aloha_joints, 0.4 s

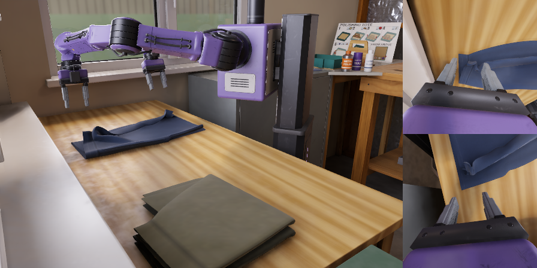R joints 92 21 87 71 81 113 -135, 514 -43 914, -37 22 -90, 54 84 -1, 56. L joints 105 39 64 61 67 112 -51, 606 355 914, -13 13 -98, -55 -83 -4, 58. Torso joints 687. Base. Camera -319 1185 1188, 42 -84 -33, -90 -44 -2
[1.840, 0.674, 1.121, 1.064, 1.174, 1.953, -0.893, 0.61, 1.607, 0.374, 1.515, 1.241, 1.405, 1.972, -2.350, 0.60, 0.687, 0.000, 0.000, 0.000]

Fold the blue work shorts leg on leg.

[1.880, 0.725, 1.076, 1.196, 1.139, 1.906, -1.089, 0.63, 1.563, 0.449, 1.580, 1.438, 1.344, 1.854, -1.873, 0.63, 0.684, 0.000, 0.000, 0.000]
